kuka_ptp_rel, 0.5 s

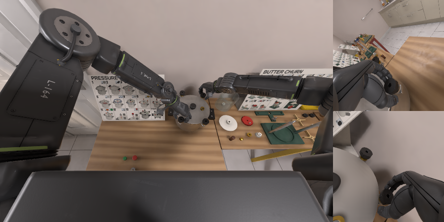R joints 92 53 -120 101 57 -33 47, 554 -225 162, -2 -1 -100, 93 36 -2, 37, tips 12 15 105, 20 64 105, 6 64 105, -8 34 52, -18 34 46. L joints 106 4 -138 99 -19 17 105, 394 -76 162, 0 2 -100, 26 96 2, 36, tips 10 -16 104, 20 -65 105, 4 -64 105, -8 -36 47, -18 -35 43. Torso joints 874. Base. Head 0 58. Camera 123 -2 679, 53 0 -85, 0 -100 0

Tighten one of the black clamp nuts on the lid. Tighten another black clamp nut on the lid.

R: PTP_REL {A1 -11.63, A2 -0.97, A3 17.23, A4 -15.63, A5 50.61, A6 -14.06, A7 -82.85}
R: SET_ring({ring_x 0.1, ring_y 0.1, ring_z 1.2})
R: SET_little({little_x -0.3, little_y -0.3, little_z 2.0})
L: PTP_REL {A1 6.27, A2 -7.43, A3 -4.51, A4 11.53, A5 25.95, A6 -31.14, A7 11.85}
L: GRIP(38.4)
L: SET_thumb({thumb_x 1.1, thumb_y 0.8, thumb_z 0.0})
L: SET_middle({middle_x 1.0, middle_y -0.3, middle_z 0.0})
L: SET_ring({ring_x 0.1, ring_y 2.2, ring_z 7.0})
L: SET_little({little_x -0.1, little_y 1.5, little_z 3.9})
SET_torso({t1 -0.9})
